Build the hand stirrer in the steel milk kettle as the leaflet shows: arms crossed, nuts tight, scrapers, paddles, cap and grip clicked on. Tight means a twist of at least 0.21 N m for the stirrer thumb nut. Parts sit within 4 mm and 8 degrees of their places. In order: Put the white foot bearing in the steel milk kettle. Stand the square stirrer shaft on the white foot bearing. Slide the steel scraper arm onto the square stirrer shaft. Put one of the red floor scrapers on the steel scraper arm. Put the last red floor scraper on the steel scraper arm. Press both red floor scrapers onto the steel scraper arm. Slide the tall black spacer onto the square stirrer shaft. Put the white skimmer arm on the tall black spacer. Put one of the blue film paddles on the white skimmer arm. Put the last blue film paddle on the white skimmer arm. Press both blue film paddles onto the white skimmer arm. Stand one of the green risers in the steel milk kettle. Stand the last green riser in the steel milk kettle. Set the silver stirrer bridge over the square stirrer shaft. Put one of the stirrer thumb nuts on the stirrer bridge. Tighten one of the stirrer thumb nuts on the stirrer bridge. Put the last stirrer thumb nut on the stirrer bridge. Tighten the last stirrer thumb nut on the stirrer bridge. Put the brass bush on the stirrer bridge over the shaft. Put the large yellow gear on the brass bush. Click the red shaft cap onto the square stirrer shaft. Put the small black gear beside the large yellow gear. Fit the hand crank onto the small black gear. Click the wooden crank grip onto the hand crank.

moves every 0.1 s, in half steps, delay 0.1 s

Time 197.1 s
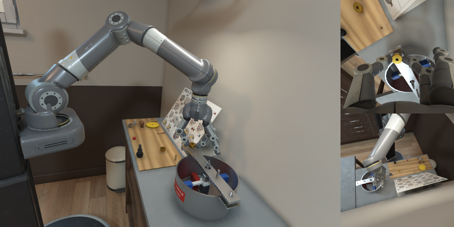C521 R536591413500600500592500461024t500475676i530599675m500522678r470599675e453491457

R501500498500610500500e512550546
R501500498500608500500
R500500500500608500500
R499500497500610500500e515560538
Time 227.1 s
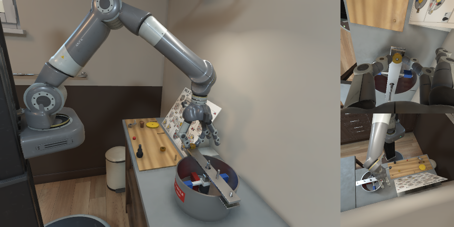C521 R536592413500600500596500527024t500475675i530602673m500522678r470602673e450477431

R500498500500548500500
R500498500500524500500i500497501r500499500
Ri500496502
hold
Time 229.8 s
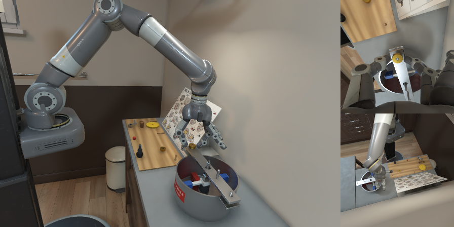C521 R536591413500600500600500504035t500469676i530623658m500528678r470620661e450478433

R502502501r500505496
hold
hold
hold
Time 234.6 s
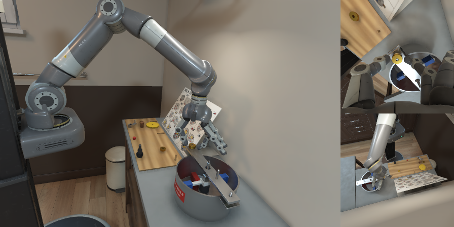C521 R536592413500600500595500469036t500469675i530623659m500528678r470625657e450479438

hold
hold
hold
Ri500502498m500499500
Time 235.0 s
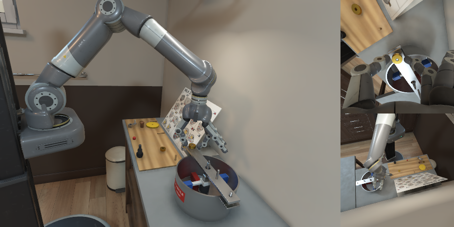C521 R536592413500600500598500478036t500469675i530623659m500528678r470625657e450479436

Rt500509500m500491500
Rt500511500m500489500
Rt500511500m500490500
Rt500504498i500501499m500490496r500498502
Rt500514493i500498501m500474487r500493506
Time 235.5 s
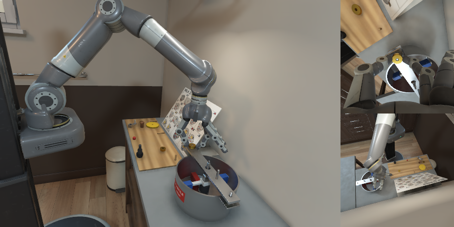C521 R536592413500600500597499478025t500475676i530622660m500523679r470625657e450479436

Rt500524488i500495504m500460478r500493506
R498500499499504502500i500493506r500492506
R498498499500512500500t500527488i500494504m500460479r500492506
R498498499500522500500t500526489i500496503r500492506
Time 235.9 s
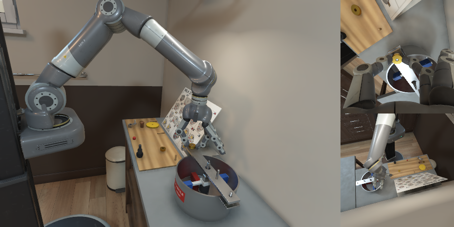C521 R536592413500600500596500474023t500475675i530612667m500522677r470615664e450479437

R498498499500530500500i500496503r500492505
R500498500500528500500i500494504r500492505e503506516
R500498500500522500500i500497502r500492505
R500498500500514500500r500492505
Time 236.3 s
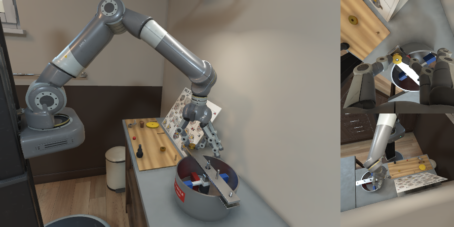C521 R536592413500600500590500457022t500476675i530607671m500521677r470607670e451480439

Ri500499500r500492504
hold
hold
Rt500517494i500499501m500473489
Rt500504499i500501500m500493498r500501500
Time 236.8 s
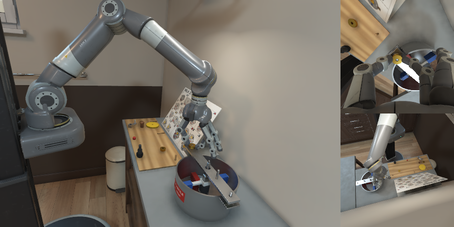C521 R536592413500600500589500454022t500476675i530606671m500522677r470597675e451480440

Rt500499500m500501500r500502499
Rt500498500m500502500
Rt500497500m500503500
hold
Rt500498500
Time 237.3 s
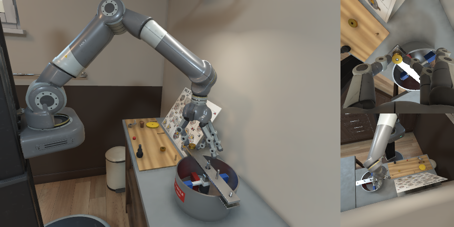C521 R536592413500600500588500453030t500472675i530606671m500525678r470599674e451480440

Ri500505497m500502500r500507496
Rt500498500i500511492m500502500r500515491
Ri500510492m500502500r500516490
Rr500515490
Ri500506496m500501500r500511491
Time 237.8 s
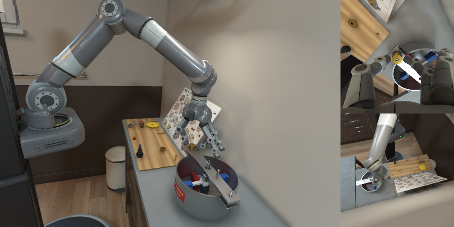C521 R536592413500600500588500453034t500470675i530613667m500528678r470614665e451480440

Ri500506495r500508494
R498494499t500499500i500511490m500501500
R498476499i500508493
R494462506i500506495r500505496
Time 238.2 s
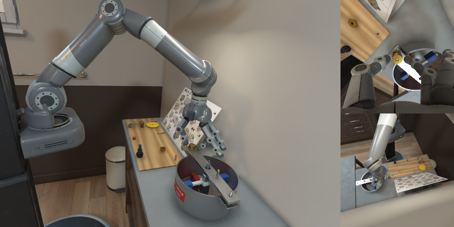C521 R536591413500600500588500453035t500470675i530621660m500528678r470621660e450479439

R478466529500502500500
R460476552499506502500r500502498
R445484571499512502500
R435490582500516500500
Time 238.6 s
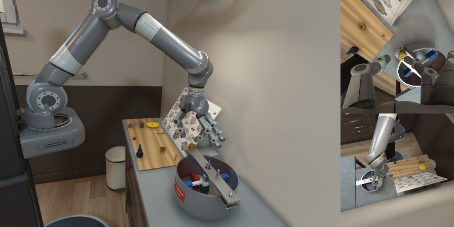C521 R530584421500600500587500450036t500469675i530625657m500529678r470625657e440474442

R432498585500518500500
R432510585499520502500
R436532580501522503500e458496531
R445556571501520503500e476506536
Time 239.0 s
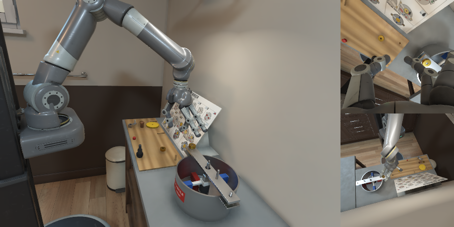C521 R515585440501600500578499438036t500469675i530625657m500529678r470624657e427470446

R457580555499520502500e497518541
R471592537500518500500e515528545
R485590520502512501500
R493580508
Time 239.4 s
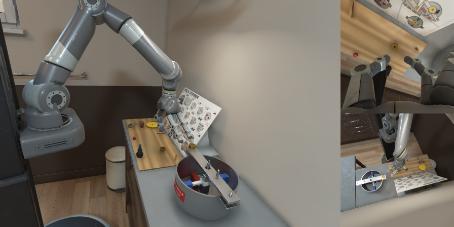C521 R507603451499600499568500427036t500469675i530625657m500529678r470624657e429475456

R497562501501502498500
R500540500
R500518500
hold
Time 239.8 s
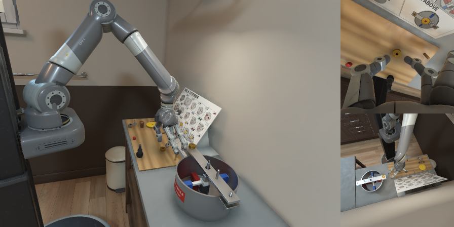C521 R506615451500600499567500426036t500469675i530625657m500529678r470624657e434479459

hold
hold
R498516499m500498500
R498534499t500503500i500497503m500494499r500497502
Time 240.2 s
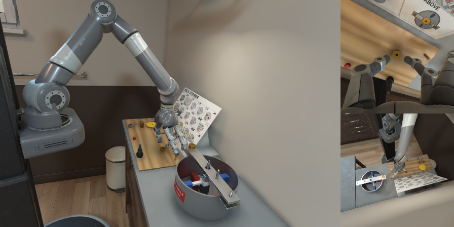C521 R506615451500600500567500426036t500469675i530625657m500529678r470624657e434480459

R500538500t500501500i500499500m500498499r500499500
R502528501m500501500r500501499
R500516500i500502498
Ri500503497m500502501
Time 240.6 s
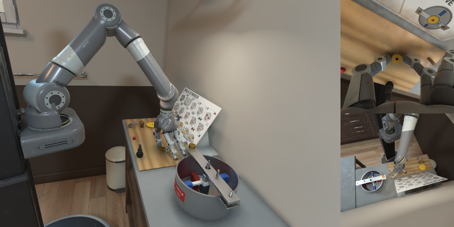C521 R506623451500600500567500426032t500471675i530620661m500526677r470624657e438483461

Rt500499501i500503497
Ri500505496
Rt500503501i500505496m500497501
Rt500511500m500488500
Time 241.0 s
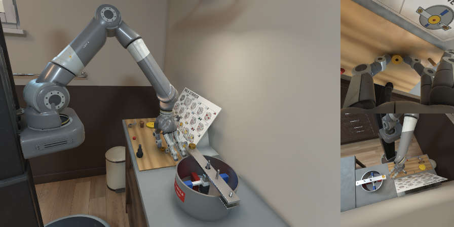C521 R506623451500600500567500426033t500471676i530621660m500527678r470625657e438483461

Rt500502499m500497499
Rt500506498i500498501m500492497r500496504
Rt500508497i500493506m500487495r500493506
Ri500493506m500486495r500493506
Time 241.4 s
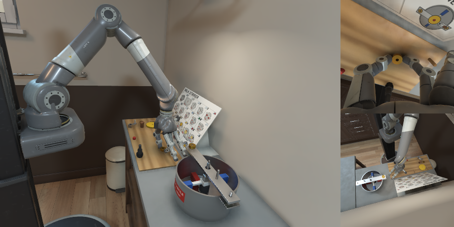C521 R506623451500600500567500426025t500475675i530621660m500523678r470622660e438483461

R501500498t500509497i500492506r500492506
Ri500492506r500492506
Ri500492506m500487496r500492506
Ri500492505r500492505
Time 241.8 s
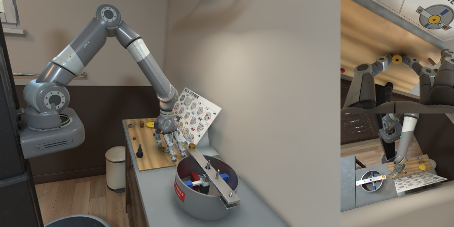C521 R506623451500600500567500426024t500475675i530612667m500522677r470612667e438483461

Ri500492505r500492505
R500496500i500493504r500492505
R500478500i500493504r500492505
R500454500
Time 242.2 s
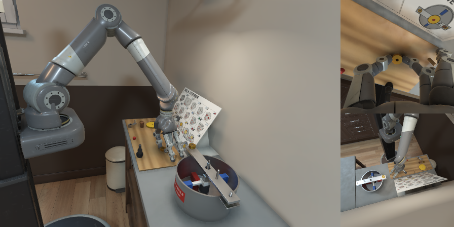C521 R506621451500600500567500426024t500475675i530603673m500522678r470602673e437482460

R501430498500498500500i500495502r500497501
R504412495500494500500
R509398484499480502500i500497501r500499500
R516390471499464502500i500496501r500497501
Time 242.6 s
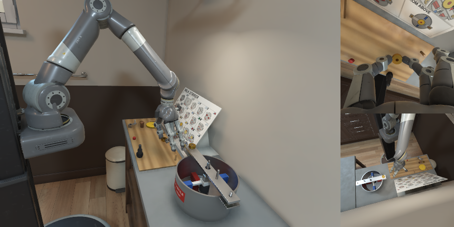C521 R507602450500600500572500431024t500475675i530597675m500522678r470599675e428473453

R525396456499446502500
R532408441499432502500i500498501r500496501
R541426427499426502500
R546444416499424502500
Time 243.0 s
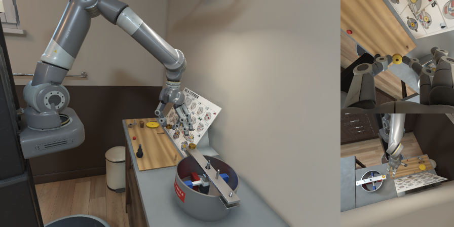C521 R513582437500600500596500472024t500475675i530594676m500522678r470594676e426467439

R548462410499426502500
R549478409500428500500
R549490407500428500500e547514478
R552496405500428500500
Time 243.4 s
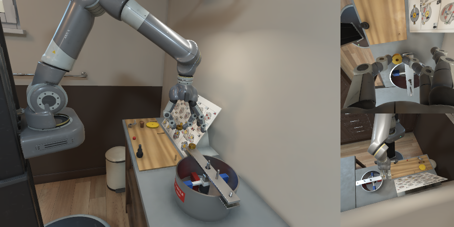C521 R524576417499600500596500528024t500475675i530594676m500522678r470594676e435468431

R552500405500428500500
R553500402498426499500
R552500399499424497500
R551500401501426498500
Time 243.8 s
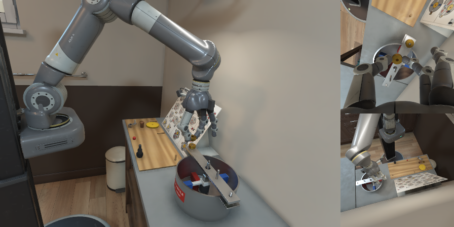C521 R535576395499600500565501576024t500475675i530594676m500522678r470594676e447473422

R553500402501426498500
R554502400501426498500
R554502398499438497500
R556504394499452497500
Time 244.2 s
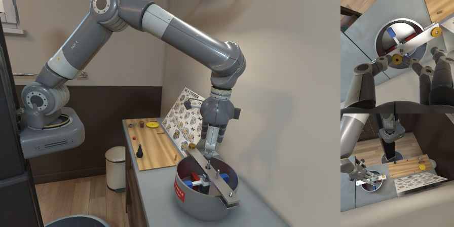C521 R547577372499600500518500598024t500475675i530594676m500522678r470594676e459482409

R553506402501470498500
R548510410
R533518437499498497500
R517526466
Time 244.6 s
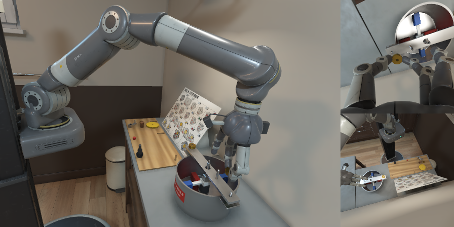C521 R556578354499600501504499600024t500475675i530594676m500522678r470594676e468492398

R508518488
hold
hold
hold
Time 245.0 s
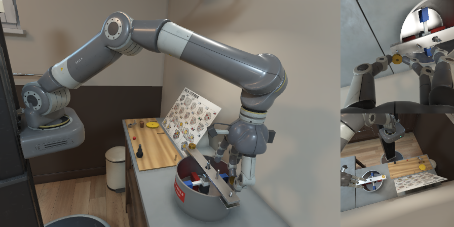C521 R558582352500600500504500600024t500475675i530594676m500522678r470594676e470496395

hold
R500512500e506506508
R498522499
R499526502
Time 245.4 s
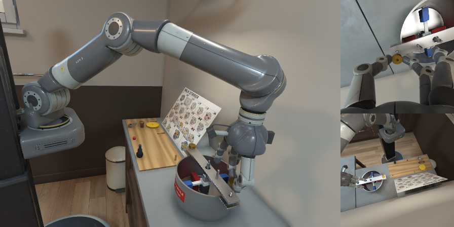C521 R558584352500600500504500600024t500475675i530594676m500522678r470594676e471497396

R500522500
R498520499
R498518499
R500514500
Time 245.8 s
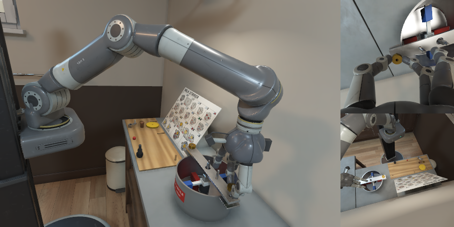C521 R557589352500600500504500600024t500475675i530594676m500522678r470594676e472498396

R500512500
R500508500
hold
hold
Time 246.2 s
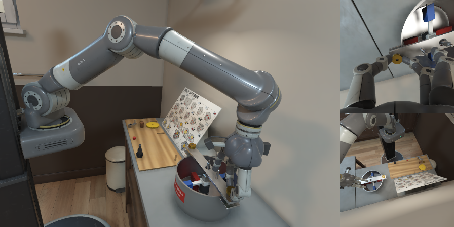C521 R558591352500600500504500600024t500475675i530594676m500522678r470594676e472498396

hold
R500498500500506500500
R500498500500514500500
R500498500500526500500
R500498500500542500500
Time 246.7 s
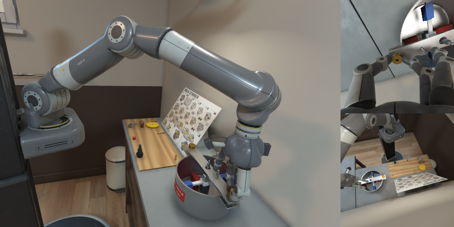C521 R558591352500600500512500599024t500475675i530594676m500522678r470594676e472499396

R500498500499572502500
R500498500499598502500
R500498500500606500500
R500498500498608499500
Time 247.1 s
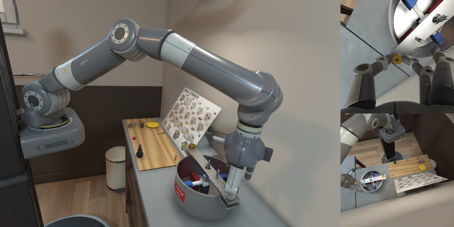C521 R558591352500600500566500575024t500475675i530594676m500522678r470594676e474501400

R500500500500610500500e514516530
R500498500500610500500
R500498500500608500500
R500500500500606500500
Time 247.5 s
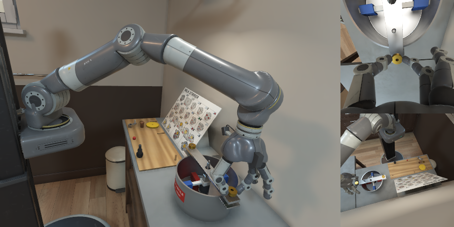C521 R558591352500600500599500511024t500475675i530594676m500522678r470594676e477503405

R500498500500608500500
R500498500499608502500e515526526
R498500499500608500500
R498500499500608500500
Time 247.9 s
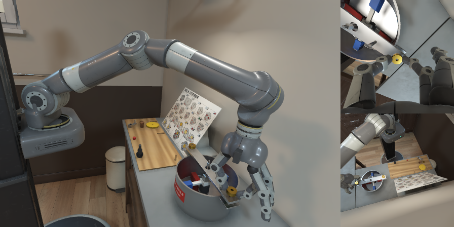C521 R558591351500600500568500426024t500475675i530594676m500522678r470594676e480509412

R498498499500608500500
R500498500500608500500e514532521
R500500500500610500500
R498500499500608500500
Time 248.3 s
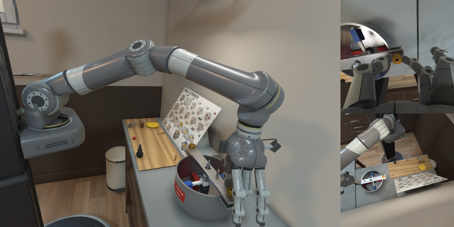C521 R558591351500600500501500400024t500475675i530594676m500522678r470594676e483514415

R498498499500608500500
R498498499500608500500e513536517
R500500500500608500500
R500500500500608500500
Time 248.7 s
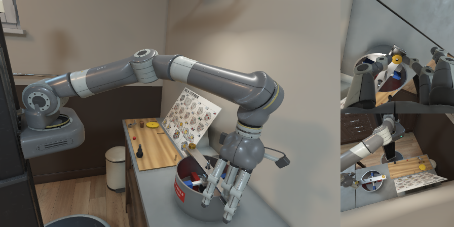C521 R558591351500600500420500441024t500475675i530594676m500522678r470594676e486523420

R498498499500608500500
R498500499500608500500e512542508
R500500500500610500500
R500498500500604500500
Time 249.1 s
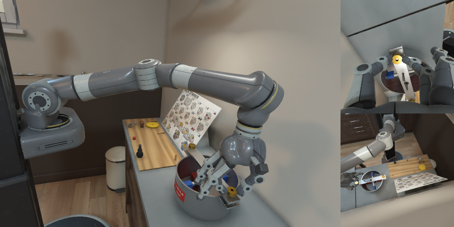C521 R558591351500600500402500521024t500475675i530594676m500522678r470594676e488532422

R500498500500580500500
R500500500500554500500
R498500499500528500500
hold
